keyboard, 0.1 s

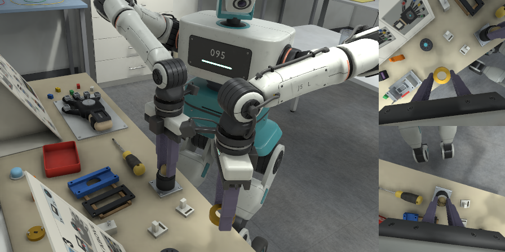R -22 551 702, 0 100 0, 66 0 -75, 27. L 103 512 514, 0 100 0, -7 0 100, 53. Base. Camera 616, 3 52 86, 100 -7 0

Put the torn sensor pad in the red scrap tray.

R> r3 x4 L> x10
